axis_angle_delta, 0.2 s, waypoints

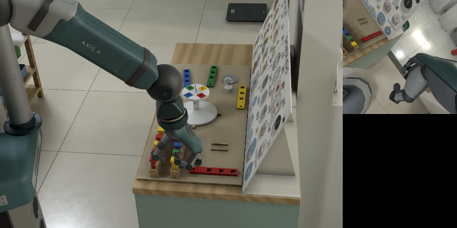R 72 505 240, -3 -49 -87, 5 87 -49, 20, tips 16 22 107, 17 72 108, 6 44 75. Base. Camera 998 453 1061, -81 6 -59, 11 99 -6

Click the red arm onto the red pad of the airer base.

position: 0.0 0.0 0.0; rotation: 0.25 0.96 -0.07 0.1; gripper: 2.0; thumb: 0.0 0.0 0.0; index: 0.0 0.0 0.0; middle: 0.0 0.0 0.0
base: 0.0 0.0 6.6
